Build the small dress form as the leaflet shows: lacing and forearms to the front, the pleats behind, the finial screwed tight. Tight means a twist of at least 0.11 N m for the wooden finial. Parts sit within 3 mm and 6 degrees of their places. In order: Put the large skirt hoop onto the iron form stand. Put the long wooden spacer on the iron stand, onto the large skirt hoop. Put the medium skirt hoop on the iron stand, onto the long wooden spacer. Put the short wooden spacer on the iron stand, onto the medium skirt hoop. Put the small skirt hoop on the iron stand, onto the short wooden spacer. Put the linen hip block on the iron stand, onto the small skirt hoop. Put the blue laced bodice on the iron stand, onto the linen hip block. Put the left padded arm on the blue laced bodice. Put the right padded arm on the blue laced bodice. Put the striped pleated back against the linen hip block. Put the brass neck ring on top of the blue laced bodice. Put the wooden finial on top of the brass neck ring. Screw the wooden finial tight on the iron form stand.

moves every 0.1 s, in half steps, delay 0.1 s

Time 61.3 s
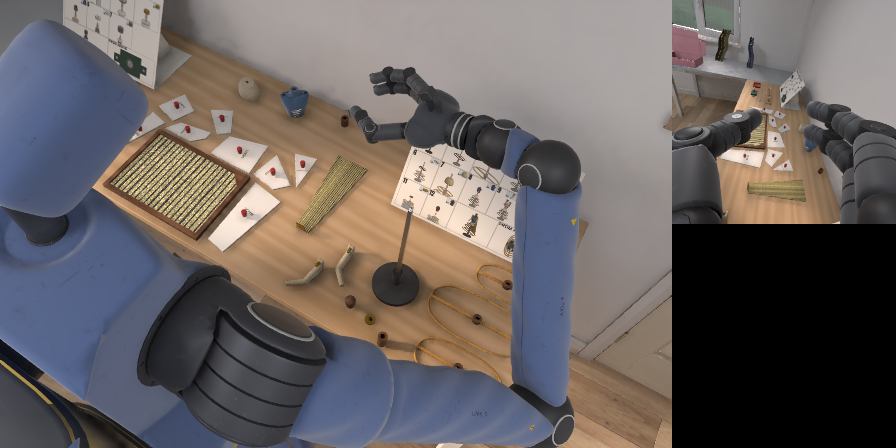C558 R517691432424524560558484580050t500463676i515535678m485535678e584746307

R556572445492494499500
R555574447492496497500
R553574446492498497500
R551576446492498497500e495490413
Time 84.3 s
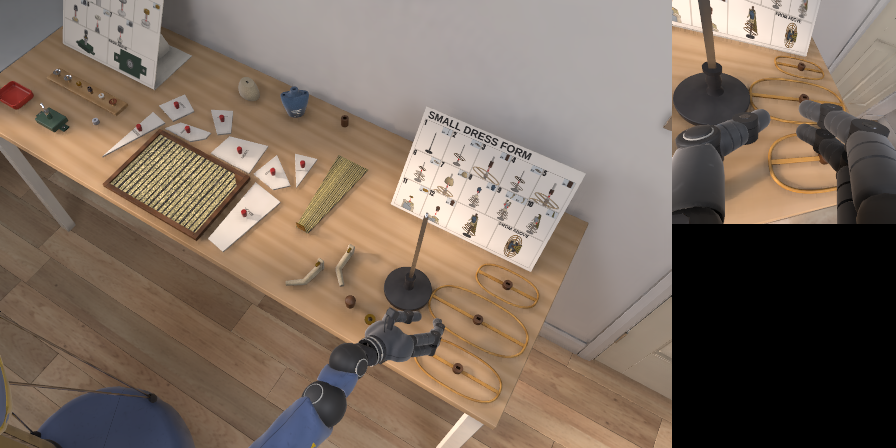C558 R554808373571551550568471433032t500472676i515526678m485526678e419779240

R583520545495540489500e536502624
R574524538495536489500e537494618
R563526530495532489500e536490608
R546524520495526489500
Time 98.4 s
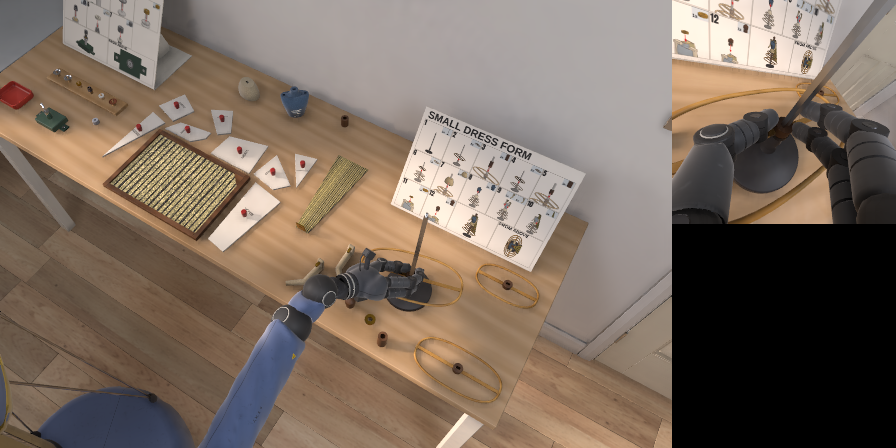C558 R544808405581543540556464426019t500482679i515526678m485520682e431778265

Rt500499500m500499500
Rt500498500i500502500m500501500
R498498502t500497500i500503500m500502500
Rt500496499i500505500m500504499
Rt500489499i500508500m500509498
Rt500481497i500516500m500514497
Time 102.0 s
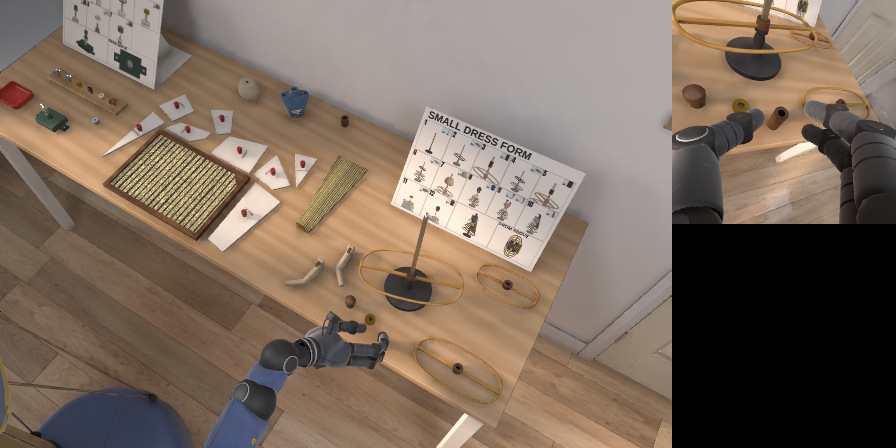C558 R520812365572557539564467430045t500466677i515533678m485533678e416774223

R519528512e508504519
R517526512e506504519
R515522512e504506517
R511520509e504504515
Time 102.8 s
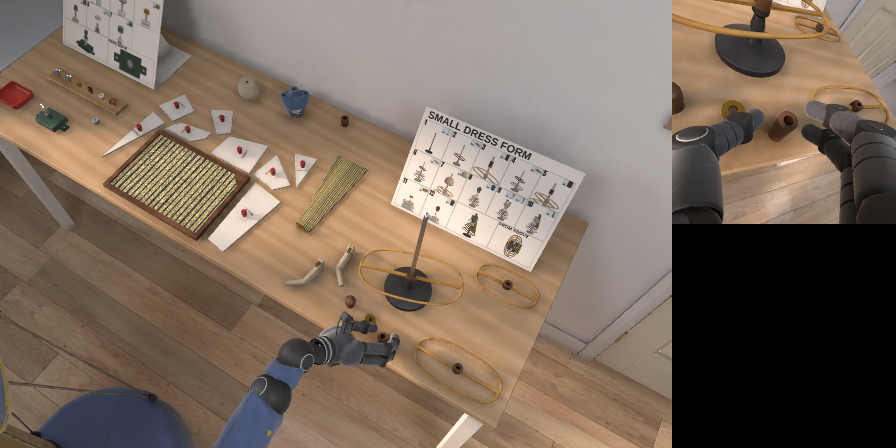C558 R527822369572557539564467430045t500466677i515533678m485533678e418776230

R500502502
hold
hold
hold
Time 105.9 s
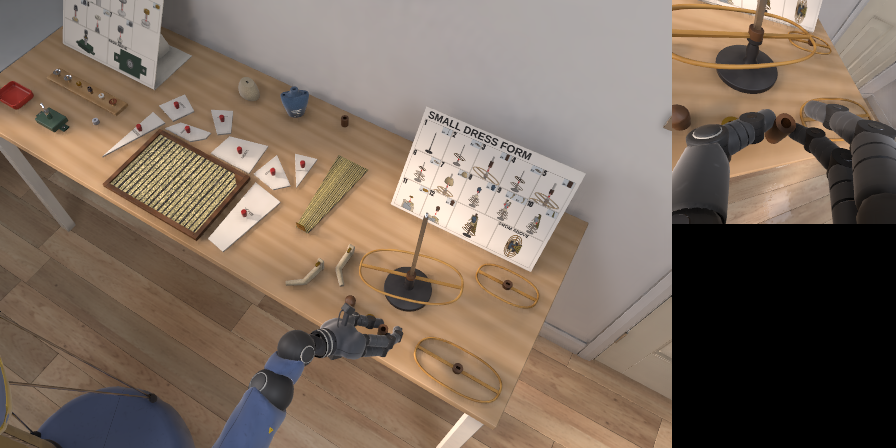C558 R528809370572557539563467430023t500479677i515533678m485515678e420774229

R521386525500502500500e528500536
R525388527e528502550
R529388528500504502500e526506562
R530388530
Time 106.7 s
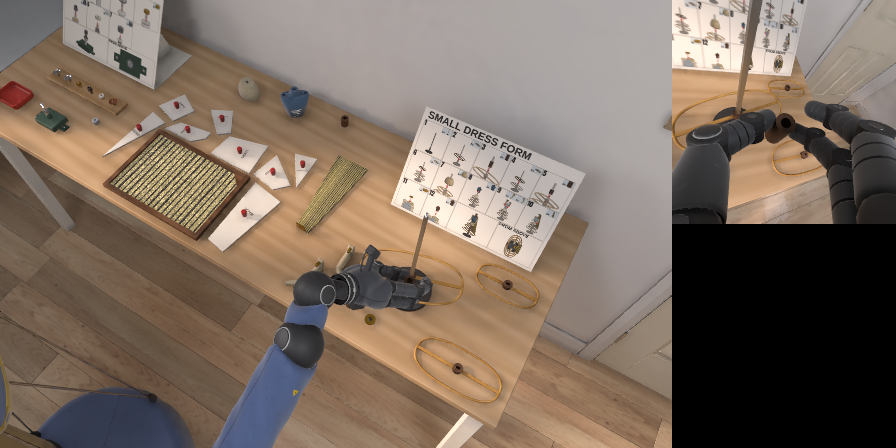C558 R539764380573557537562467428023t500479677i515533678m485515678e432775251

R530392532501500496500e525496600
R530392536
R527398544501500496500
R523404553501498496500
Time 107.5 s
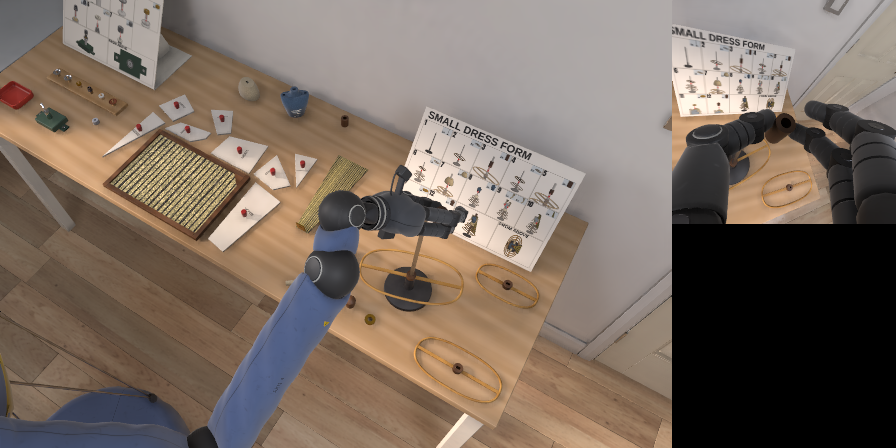C558 R551726399573556539562467429023t500479677i515533678m485515678e442769294

R495494526
hold
hold
hold
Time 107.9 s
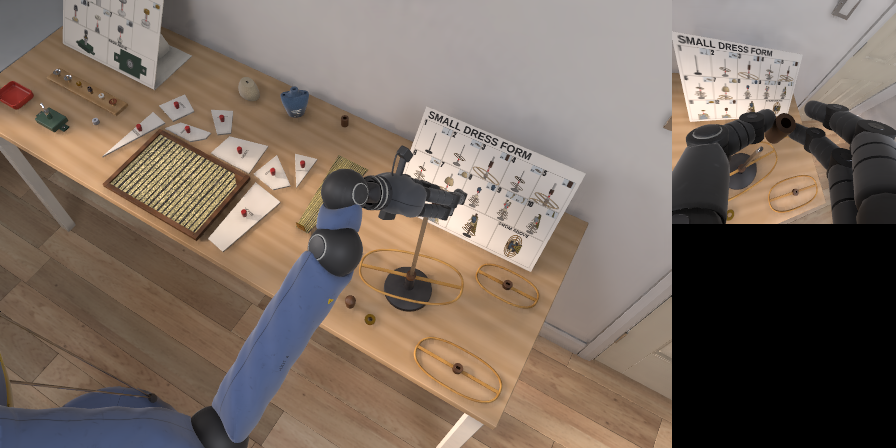C558 R551725406572557539564468430023t500479677i515533678m485515678e443767299

hold
R496498501
R494500501498500500500
R490504501
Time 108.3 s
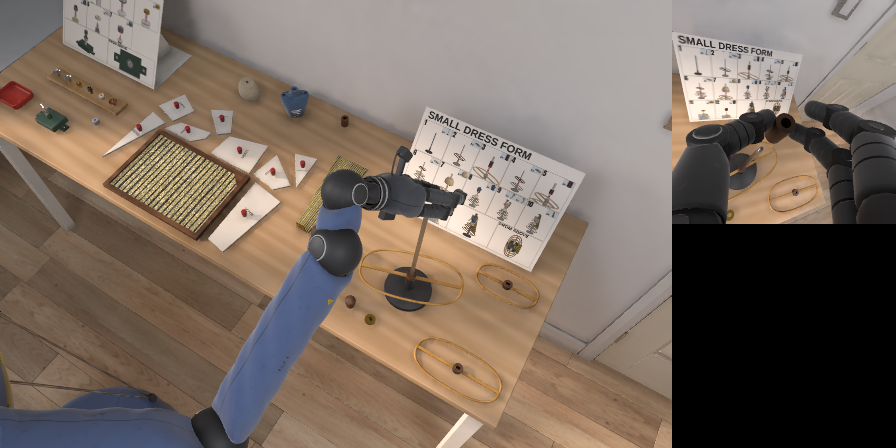C558 R550725406572557539564468430023t500479677i515533678m485515678e443767299

R488504500
R488506500
R490504501
R490504501498500500500
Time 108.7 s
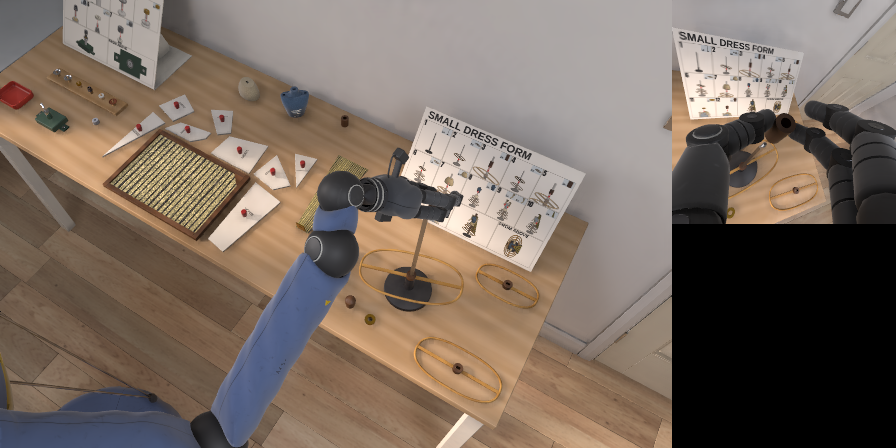C558 R549727405572558539564467430023t500479677i515533678m485515678e443768298

R488504500
R488506498
R490506499
R490506501
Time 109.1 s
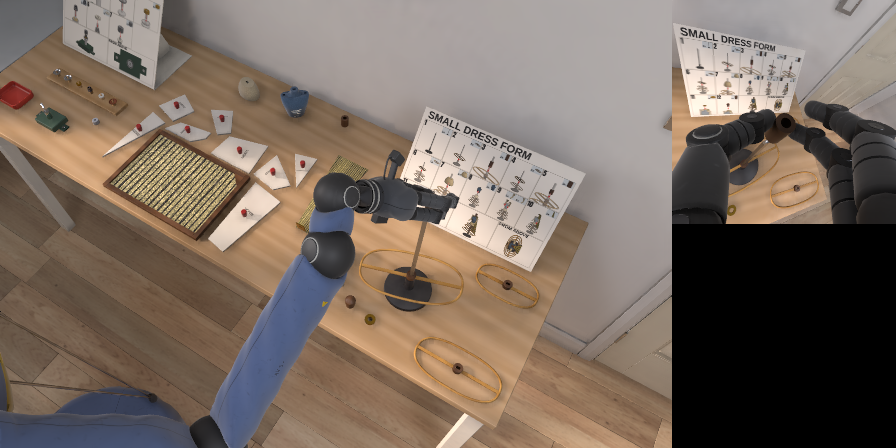C558 R547728405572558538564467430023t500479677i515533678m485515678e443768296

R492506501498500500500
R494506501
R496506499
R496508499
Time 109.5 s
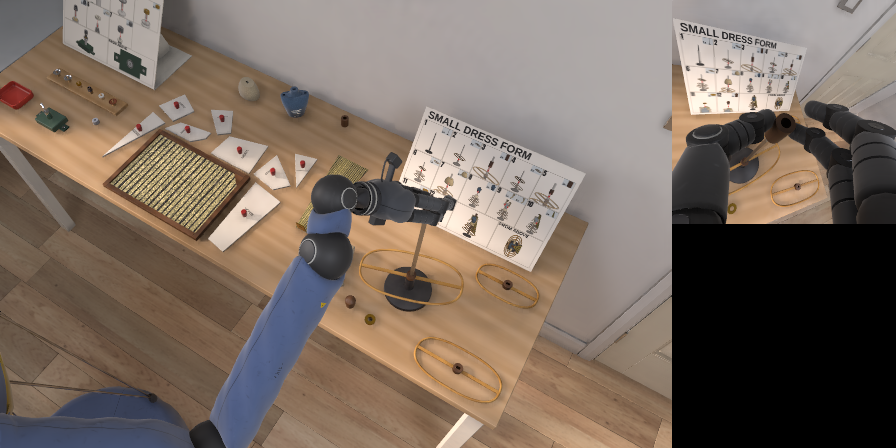C558 R546730405572558537564466431023t500479677i515533678m485515678e443769294

R496508501
R496506501
R496508501e506498489
R496508501e506498489
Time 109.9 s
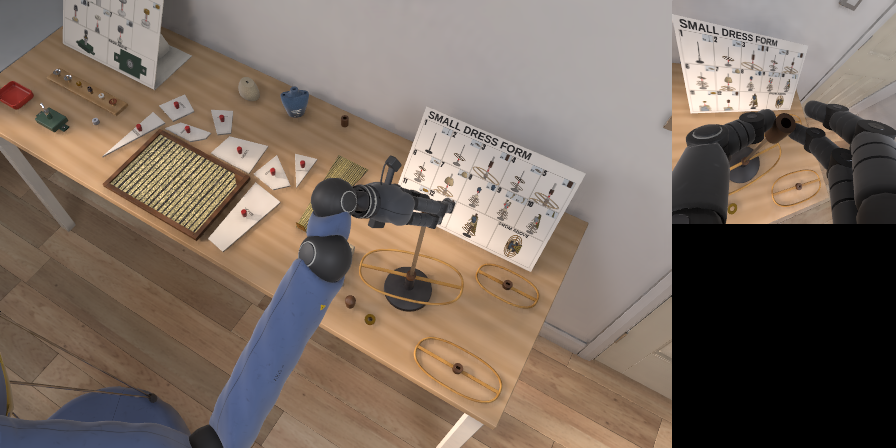C558 R546733405572558537564466431023t500479677i515533678m485515678e443769292

R498508500e503498490
R498508500
R496508499
R496506501
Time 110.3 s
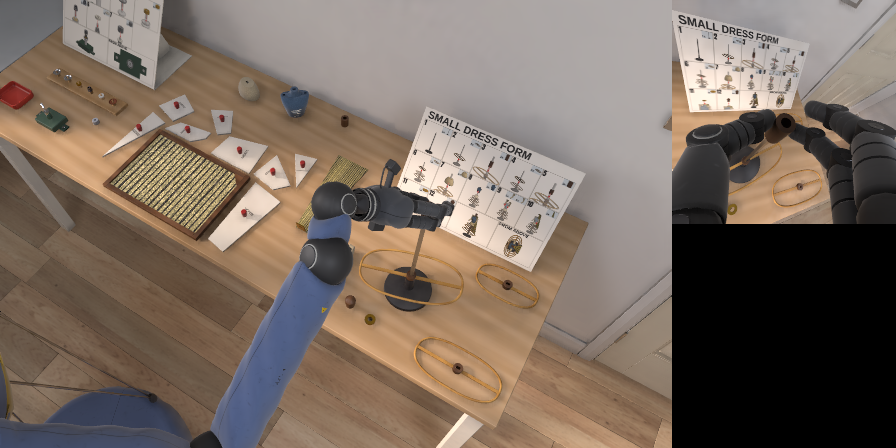C558 R546735405572558538564466431023t500479677i515533678m485515678e444768289

R496506501
R498504502
hold
hold
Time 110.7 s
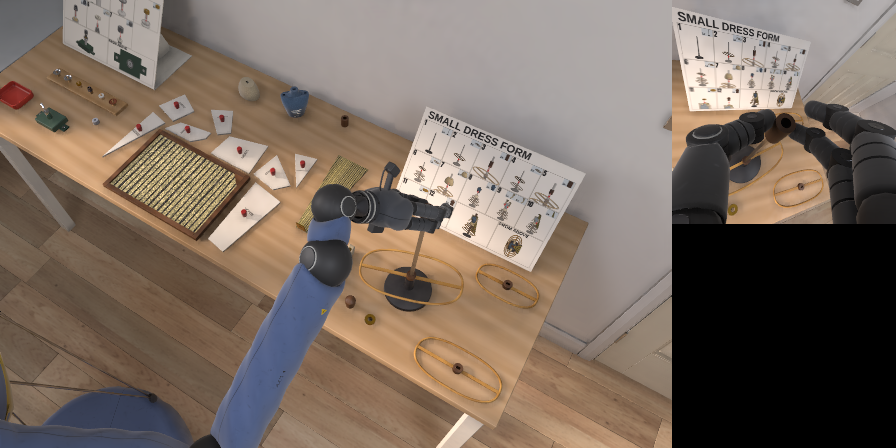C558 R546737405572558538564466431023t500479677i515533678m485515678e444769287

hold
R496520499
R496548499
R496576499
R496590499e513492431
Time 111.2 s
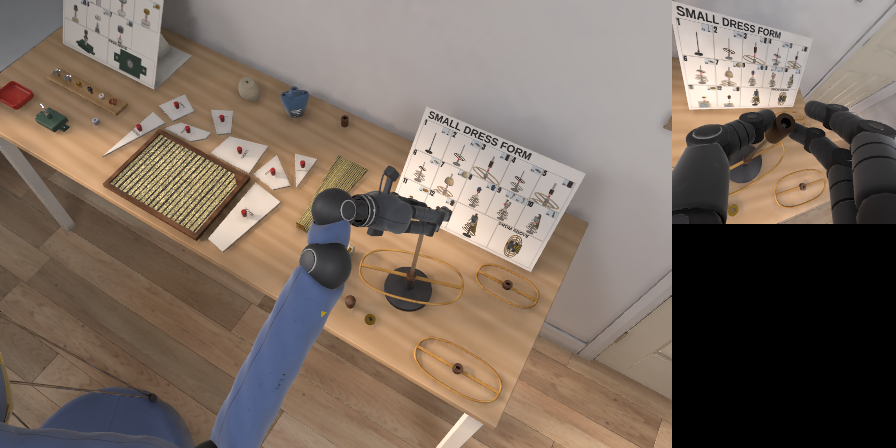C558 R546742405572558537563466431023t500479677i515533678m485515678e445769283

R496602499e513490431
R498602500e508490440
R496598501e502496454
R496594499e499498464
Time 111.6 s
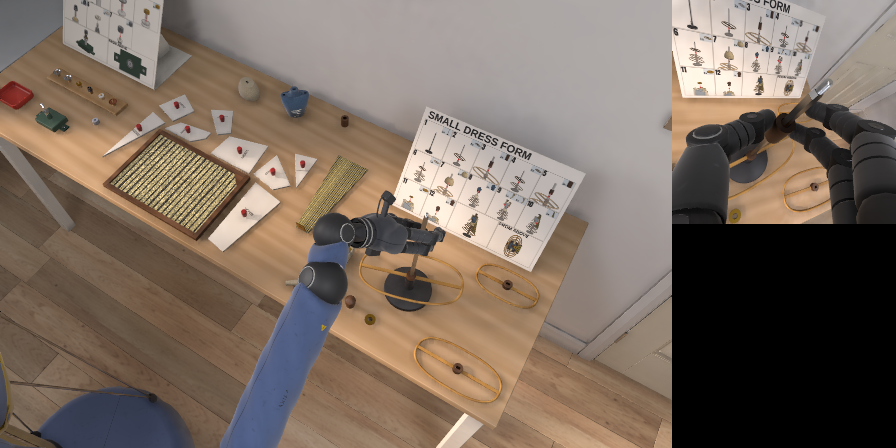C558 R546762405572558537563466431023t500479677i515533678m485515678e448766269

R496588501e495502475
R496582499e494502481
R496574499e494504487
R496564499e493504491
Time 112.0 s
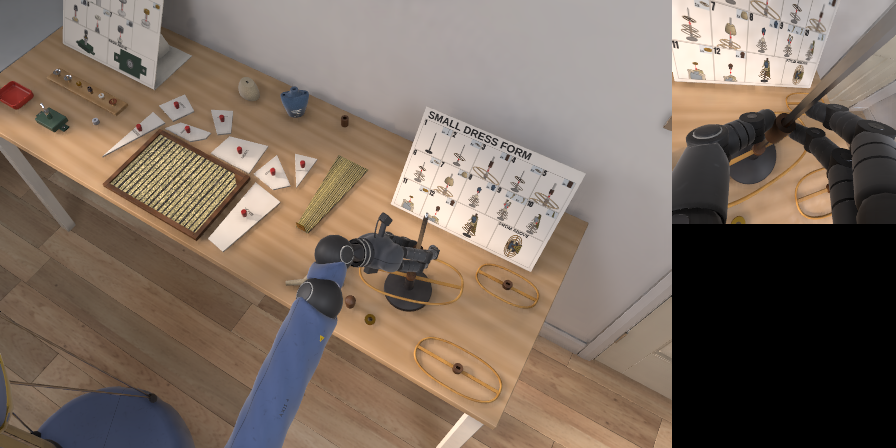C558 R546781405572558537563466431023t500479677i515533678m485515678e448766263

R496556499e492504497
R496548501e494504499
R498540500e496504499
R498532502e496506501
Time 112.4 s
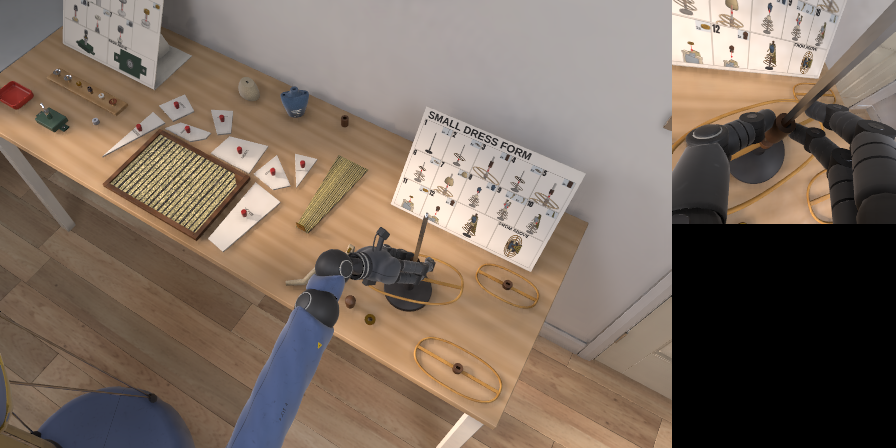C558 R546794405572558537563466431022t500479677i515533678m485515678e446766261

R498524500e496504501
R496516501e496504501
R496508499e498502502
Re498502502
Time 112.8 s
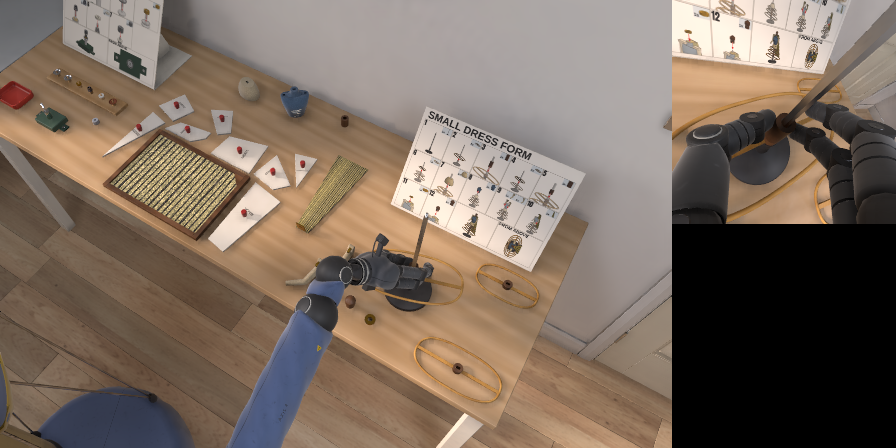C558 R546800405572558538563466431022t500479677i515533678m485515678e446767261

hold
hold
Rt500502500m500499500
Rt500501500
Rt500499500i500501500m500501500
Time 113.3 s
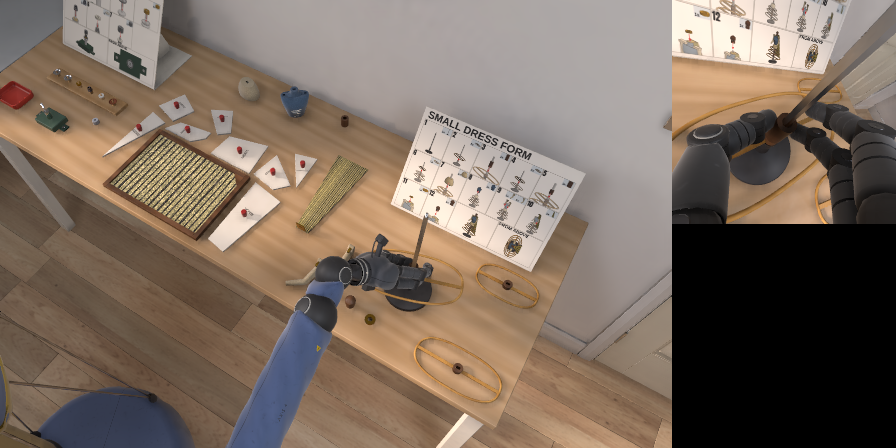C558 R546800405572558538563466431022t500480677i515533678m485516679e446767261

Rt500498499i500503500m500501499
Rt500497499i500504500m500502499
Rt500496500i500505500m500503500
Rt500493500i500502500m500509500
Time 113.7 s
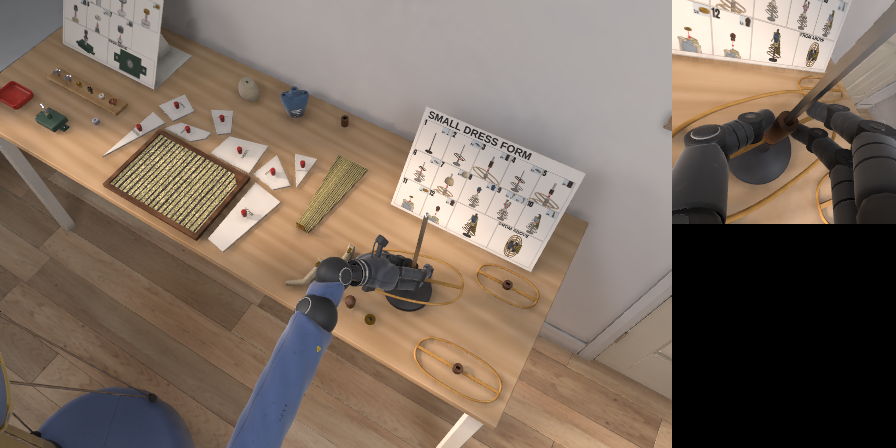C558 R546801405572558538564466431027t500477677i515535678m485518678e446767261

Rt500495500i500498500m500508500
R496494501i500495500
R490482497i500494500m500502500
R479468491t500501500i500493500
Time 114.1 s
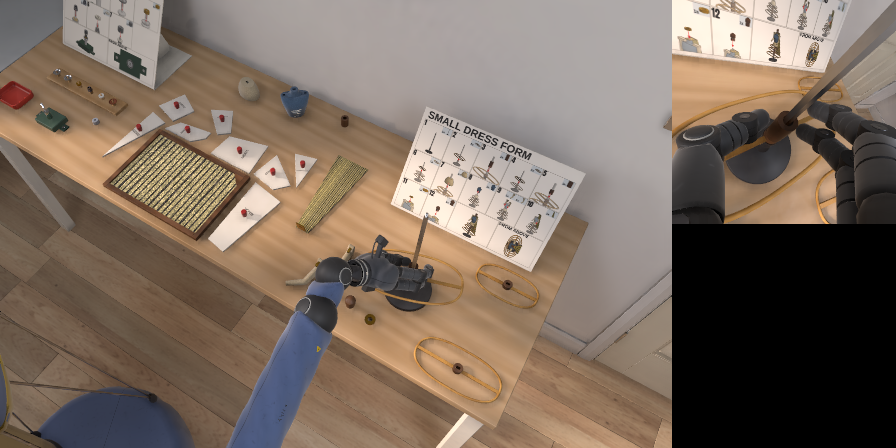C558 R546801405572558538564466431037t500471677i515535678m485526678e446767261

R456464478i500493500
R440470466e488502454
R457484446502504498500e490496440
R487498430502508496500e495490433
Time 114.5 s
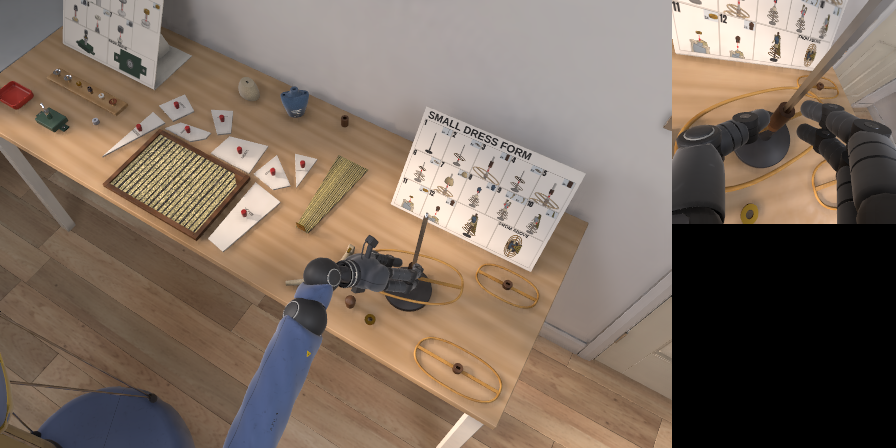C558 R539795401572558538564466431033t500472677i515527678m485527678e444767255

R515518419502508496500e494488435
R535526418503510494500e494486439
R543532415503510492500e493484443
R543532417503510492500e495486449
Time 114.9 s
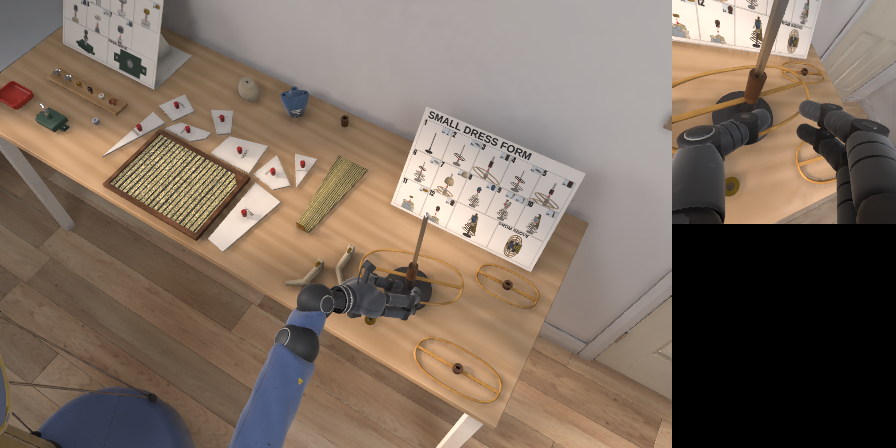C558 R540798385576556535559466426032t500472677i515526678m485527678e443765241

R541534417503512492500e492488453
R541534419503512492500e493490461
R543538421501512492500e492492469
R542542423501514492500e493496477
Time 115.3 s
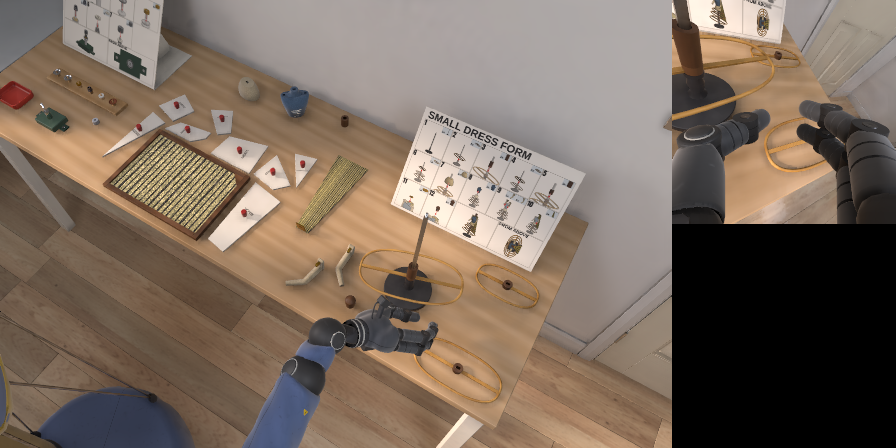C558 R550805367581551530551465421032t500472677i515526678m485527678e441762231

R537538436501514492500e493500489
R531534450499512492500e496504499
R524530467499512492500e498508512
R521524480501510494500
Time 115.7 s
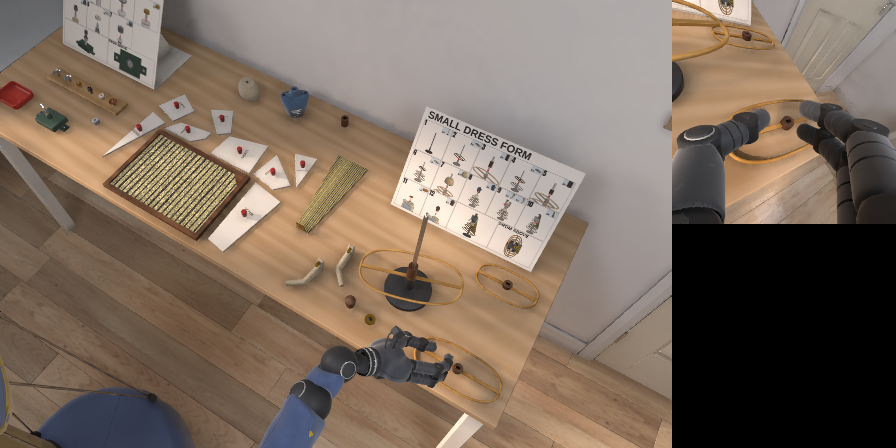C558 R558814353585547523542463417032t500472677i515526678m485527678e440761228

R511510493
hold
R496496501498502500500
hold
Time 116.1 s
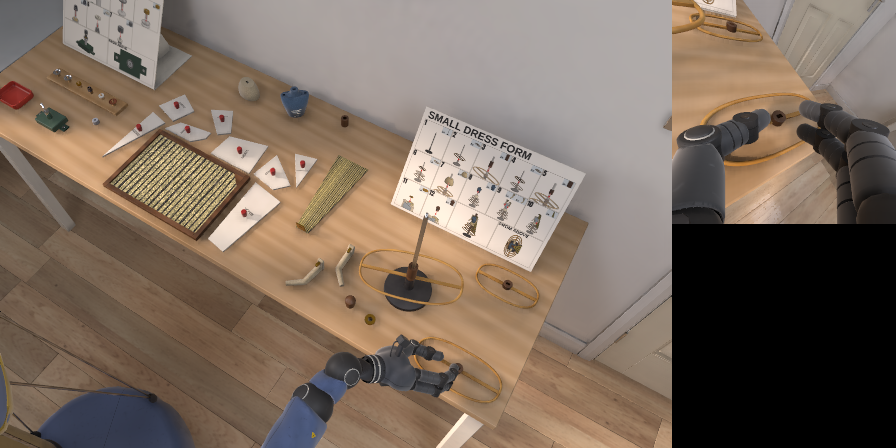C558 R561817350587545519538462415032t500472677i515526678m485527678e440763229

hold
R510506503500500498500
R522514505
R528522506
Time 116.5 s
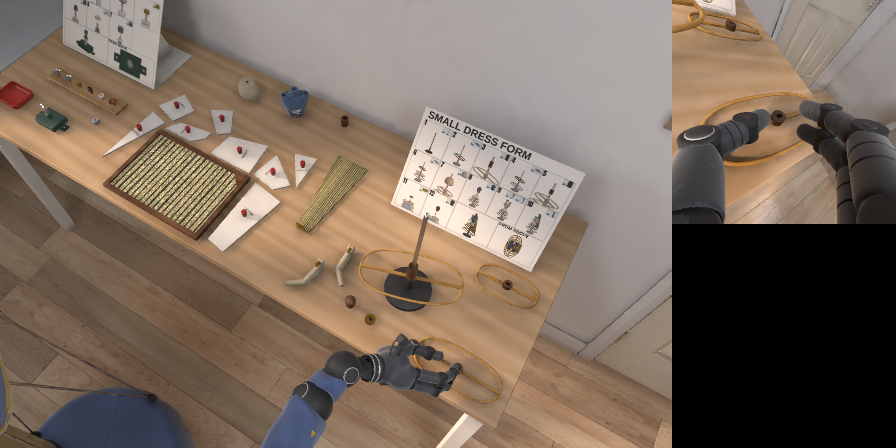C558 R562818350588544518537462415032t500472677i515526678m485527678e440763231

R528522504
R524524505
R520520505502500498500
R516514504e506500519
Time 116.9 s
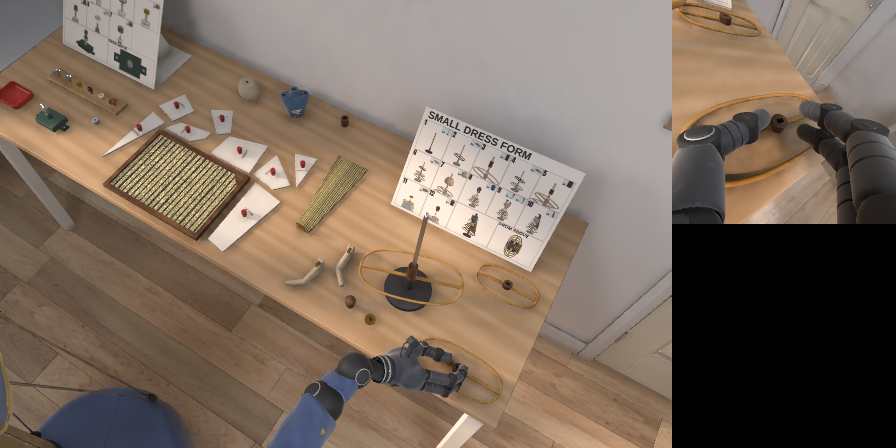C558 R568823351588544518537462415032t500472677i515526678m485527678e440764236

R514510504500500500500
R512508504
R506508503t500499500
R504508501
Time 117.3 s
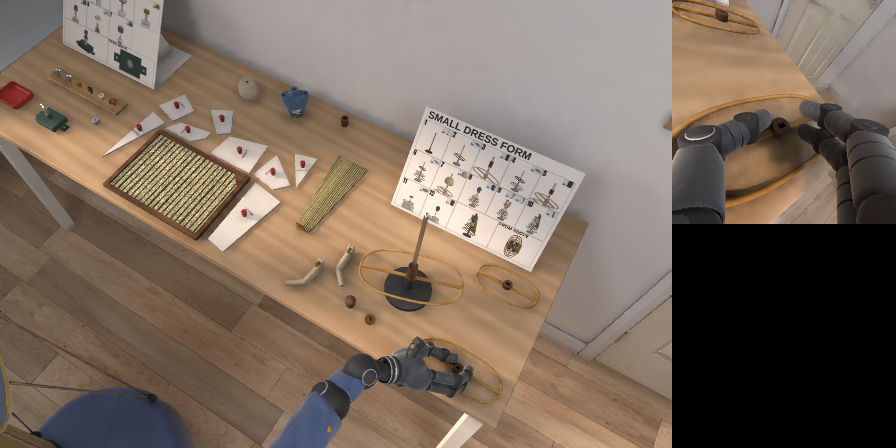C558 R572826352588543519537462415030t500474676i515526678m485527678e441764239

Rt500496501
Rt500495501
Rt500494502
Rt500498501m500490499
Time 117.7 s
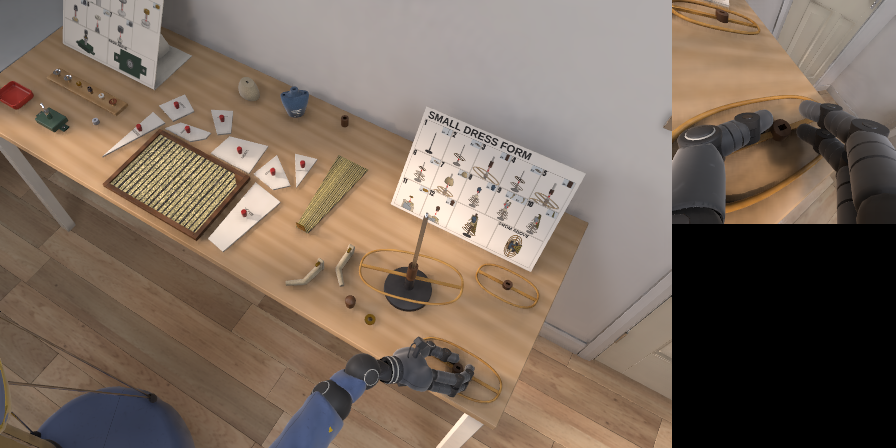C558 R572826352588543519537463415029t500476675i515526678m485527678e441765239

Rt500511502m500490501
Rm500490500
Rm500490500
Rt500505500m500487498
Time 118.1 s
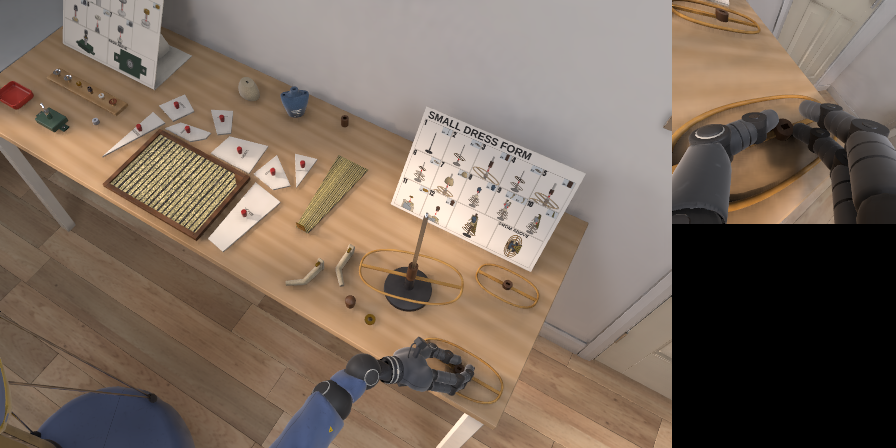C558 R573827353588544519537463415019t500483677i515526678m485522680e441765239

Rt500504500
Rm500486497
Rm500487497
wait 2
R498484500
R498462500
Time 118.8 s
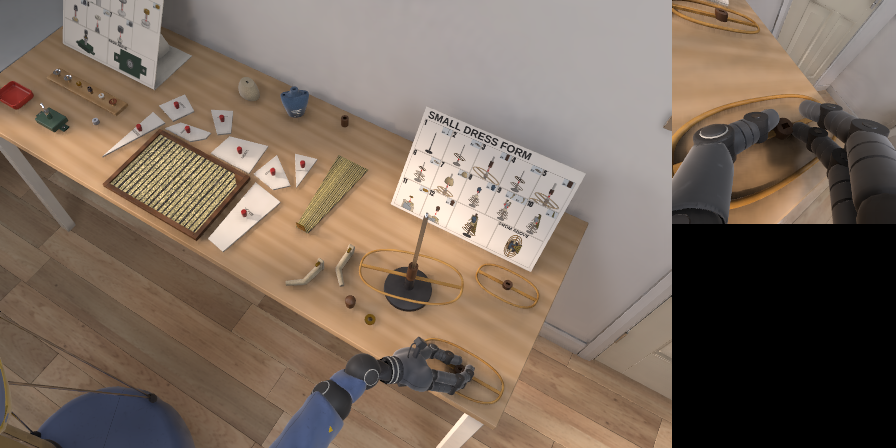C558 R572827352588543519537462415018t500483679i515526678m485520682e442765239

R498430502498498500500t500506498m500488496e514480474
R494406503498494500500e519472464
R491390507498492502500e519468462
R486388514500492502500e516472468
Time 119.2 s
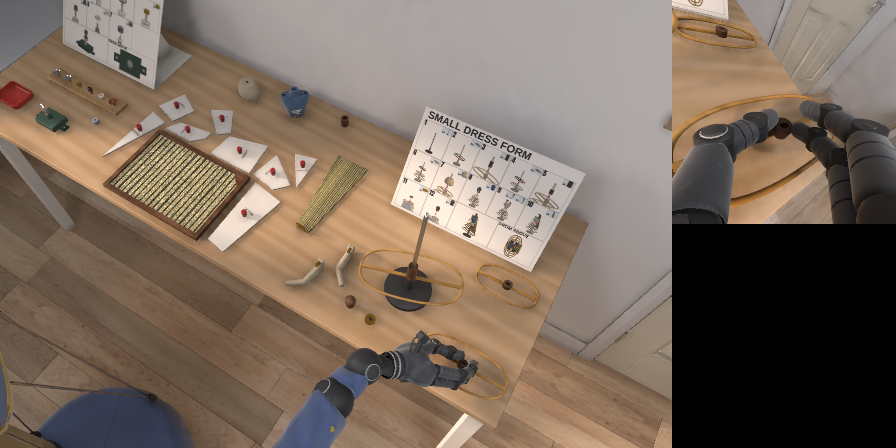C558 R572815352588544520538461416019t500482679i515526678m485520682e444761234

R485386520502492502500e517476476
R481388526502494502500e514480484
R478388529502494500500e513484492
R474392533502494500500e510488499
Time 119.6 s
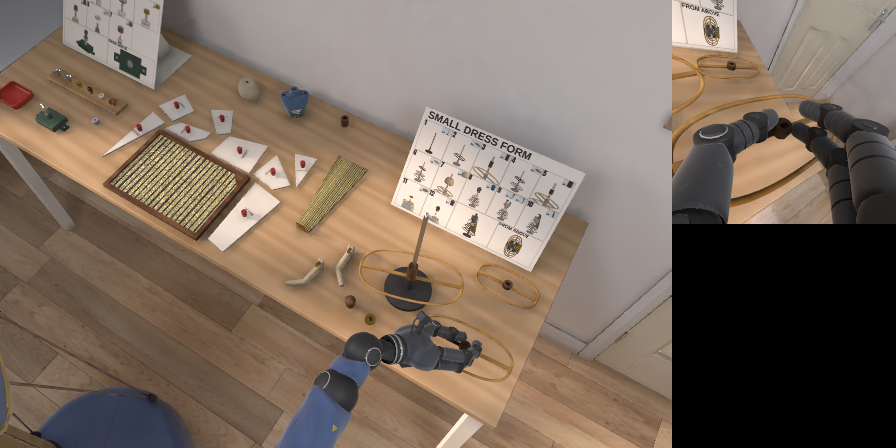C558 R569792356586545524543463418019t500482679i515526678m485520682e447756229

R474392533504496501500e512492504
R472392533504496501500e511492509
R472396533504496499500e510496513
R471394535502496498500e512498520
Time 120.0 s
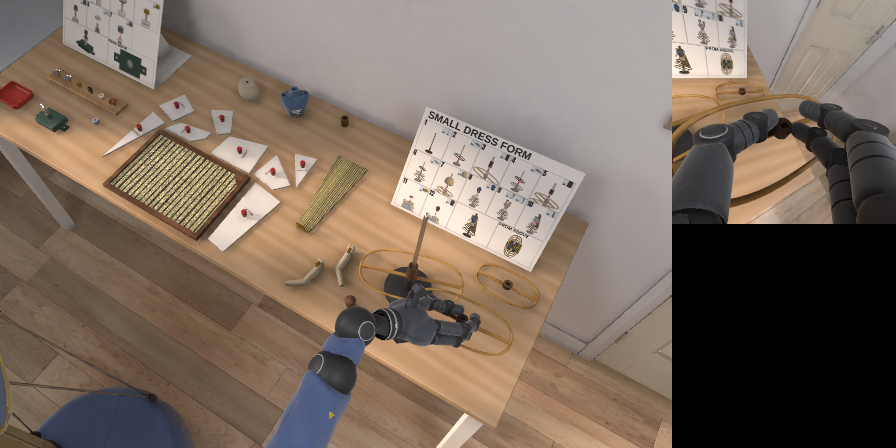C558 R564771363585545528546465419019t500482679i515526678m485520682e450753229

R471396539502494498500e513502528
R469396540502494496500
R468400544501494496500
R470402548500494498500e511510554
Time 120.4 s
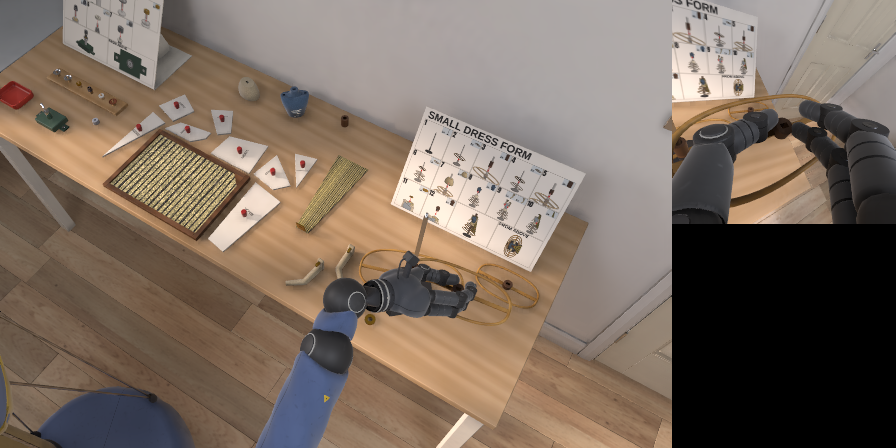C558 R558750371584543532548465420019t500482679i515526678m485520682e453753234

R468408558498494498500e514510566
R469418569498492498500e517508575
R469440585498492498500e519506583
R474458593498492498500e523498584
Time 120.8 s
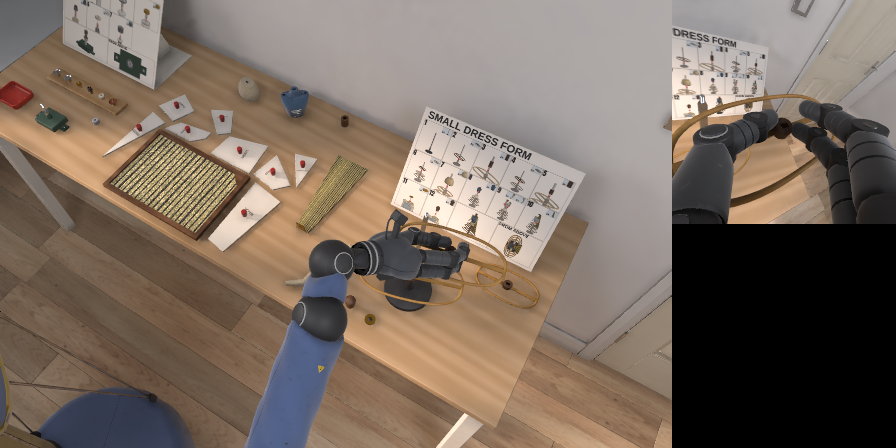C558 R552730385583542536552464423019t500482679i515526678m485520682e458754251

R478484592496494499500e523492574
R484500581498496502500e521488557
R488510563e513492542
R490510543500498502500e506498531
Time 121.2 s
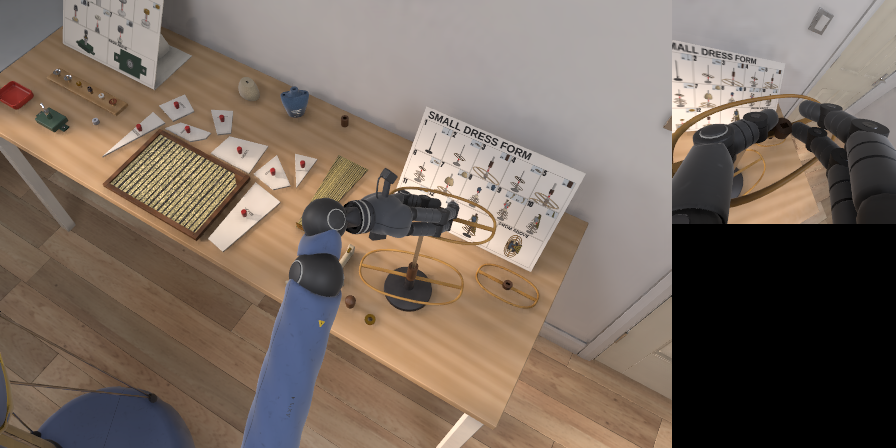C558 R549727401582543538554462425019t500482679i515526678m485520682e462751261

R493504523500498500500e500502518
Re495506507
hold
hold
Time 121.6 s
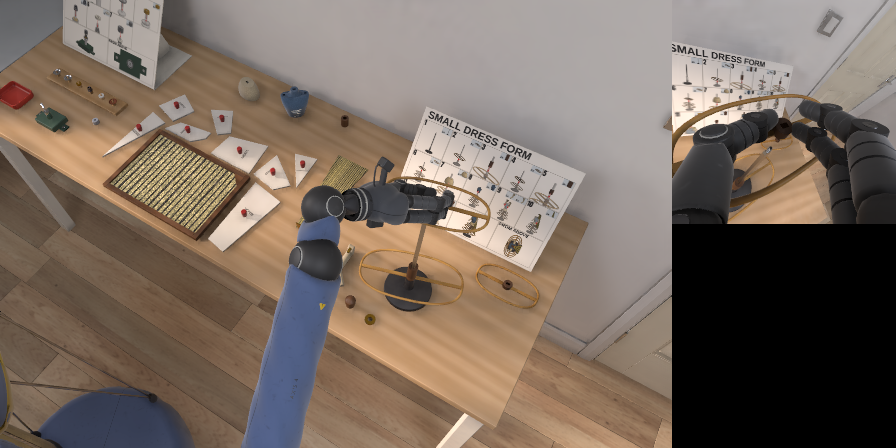C558 R548729407581543539555462426019t500482679i515526678m485520682e464750265

R496500499
R494502499
R492504499500498500500
R490504497
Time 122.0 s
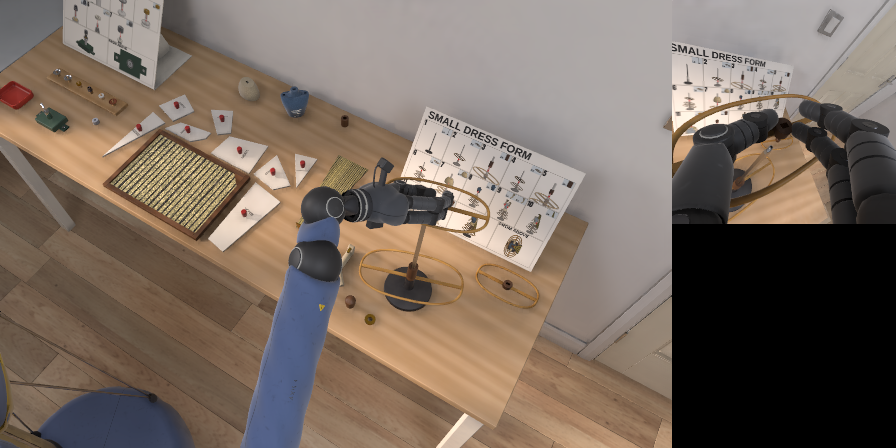C558 R548730407581543539555463426019t500482679i515526678m485520682e463750265

R488506496
R488504496
R490504497
R490504497
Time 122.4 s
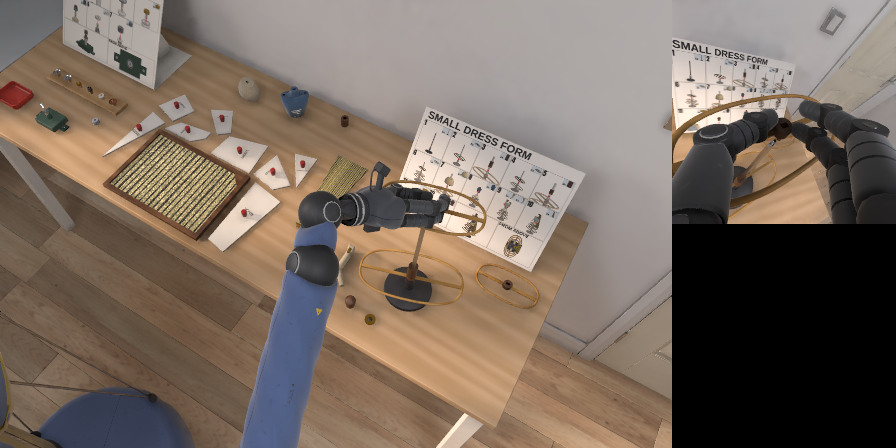C558 R546731406581543540556463426019t500482679i515526678m485520682e462751263

R490506499
R490506499500498500500
R492506499
R494506499
